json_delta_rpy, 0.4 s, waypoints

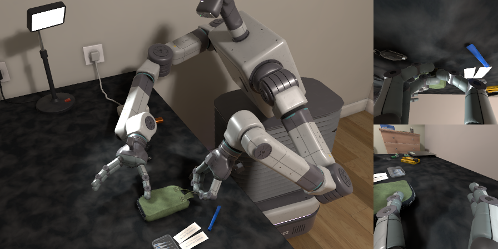R 738 423 39, 45 86 -24, 89 -43 14, 126, tips 0 -75 146, 12 74 147, -12 74 147. L 538 491 26, 55 -1 -84, 2 100 0, 0, tips 0 9 129, 12 -11 132, -12 1 128. Camera 787 1169 765, -25 -78 -57, -95 31 0

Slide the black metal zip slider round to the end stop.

{"right": {"position": {"x": -0.9, "y": 0.4, "z": -7.5}, "rotation": {"roll": -1.1, "pitch": -1.6, "yaw": 0.3}, "thumb": {"thumb_x": 0.0, "thumb_y": -0.6, "thumb_z": -1.1}, "index": {"index_x": 0.0, "index_y": -0.1, "index_z": 0.0}, "middle": {"middle_x": 0.0, "middle_y": -0.1, "middle_z": 0.3}}, "left": {"position": {"x": -2.1, "y": 31.5, "z": -1.9}, "rotation": {"roll": 0.1, "pitch": 0.1, "yaw": 0.1}, "thumb": {"thumb_x": 0.0, "thumb_y": -9.0, "thumb_z": -6.0}, "index": {"index_x": 0.0, "index_y": 11.5, "index_z": -5.7}, "middle": {"middle_x": 0.0, "middle_y": 2.5, "middle_z": -1.8}}}
